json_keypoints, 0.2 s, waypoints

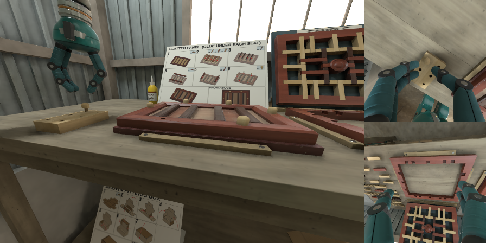R 370 -371 203, 29 -17 -94, 2 98 -17, 126, tips 0 -75 146, 12 74 147, -12 74 147. L 442 365 89, -7 12 -99, 48 -86 -14, 24, tips 0 21 146, 12 -20 146, -12 -20 147. Base. Head 14 17. Camera 181 23 96, 93 23 -30, 25 -97 0
{"right": {"points": [335.2, -350.4, 315.5, 368.9, -442.8, 215.1, 371.6, -298.9, 190.0], "thumb": [0.0, -74.9, 145.6], "index": [11.5, 73.7, 146.7], "middle": [-11.5, 73.7, 146.7]}, "left": {"points": [450.0, 350.8, 208.2, 452.8, 346.4, 86.3, 431.5, 384.6, 92.4], "thumb": [0.0, 21.2, 145.6], "index": [11.5, -20.0, 146.4], "middle": [-11.5, -20.2, 146.6]}, "base": [0.0, 0.0, 0.000], "head": [0.248, 0.300]}

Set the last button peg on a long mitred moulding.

{"right": {"points": [335.2, -350.4, 315.4, 368.9, -442.8, 215.0, 371.7, -298.9, 189.9], "index": [11.5, 73.6, 146.8], "middle": [-11.5, 73.6, 146.8]}, "left": {"points": [451.0, 351.0, 199.2, 453.8, 346.6, 77.2, 432.4, 384.9, 83.4], "thumb": [0.0, 20.9, 145.5], "index": [11.5, -19.5, 146.3], "middle": [-11.5, -20.3, 146.5]}}
